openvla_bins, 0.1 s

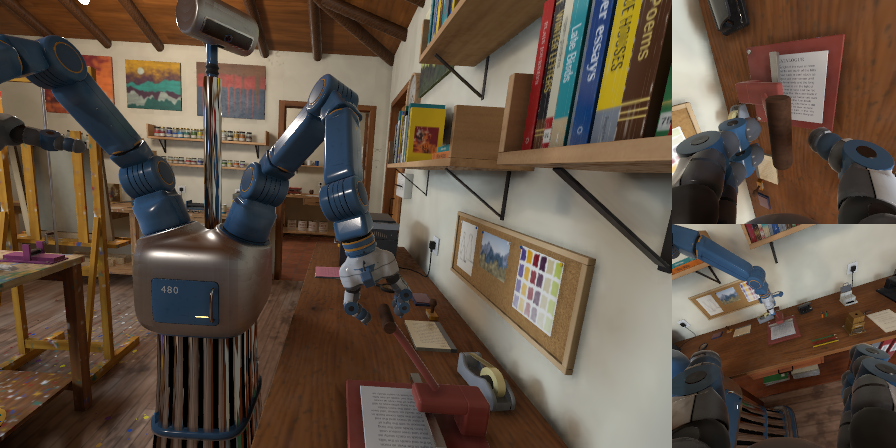R -464 -104 483, 90 43 7, -16 47 -87, 115, tips 0 -72 116, 15 70 117, -15 70 117. L 86 158 602, 33 93 16, -94 32 7, 43, tips 0 35 116, 15 -31 117, -15 -31 117. Camera 1374, 6 -98 -17

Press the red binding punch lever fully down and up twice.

128 128 128 128 128 128 255 128 128 128 128 128 128 128 128 128 120 133 129 128 128 128 101 128 128 128 128 128 128 128 128 128
